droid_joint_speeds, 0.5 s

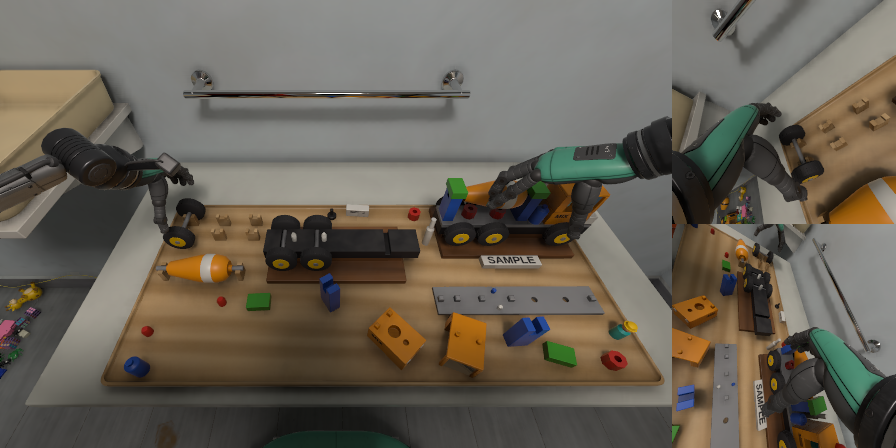R joints 54 87 -50 112 109 -57 -39, 445 -305 941, 1 0 -100, 55 83 1, 96, tips 15 -12 123, 21 106 124, 4 106 125, -13 107 122, -28 104 102. L joints 57 66 -61 99 53 -53 37, 563 327 844, -1 0 -100, -100 1 1, 96, tips 15 20 119, 22 -114 119, 4 -114 121, -13 -114 117, -28 -111 97. Torso joints 244. Base. Head 0 43. Camera 136 0 1291, 64 0 -77, 0 -100 0

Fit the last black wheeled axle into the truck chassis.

[0.00, 0.00, 0.00, 0.00, 0.00, 0.00, 0.00, 0.00, 0.000, 0.000, 0.000, 0.000, 0.000, 0.000, 0.000, 0.000, 0.000, 0.000, 0.000, 0.000, 0.000, 0.000, 0.000, -0.03, -0.02, -0.03, -0.06, -0.02, 0.08, -0.01, 0.00, 0.000, 0.000, 0.000, 0.000, 0.000, 0.000, 0.000, 0.000, 0.000, 0.000, 0.000, 0.000, 0.000, 0.000, 0.000, 0.000, 0.000, 0.000, 0.000, 0.00, 0.00]
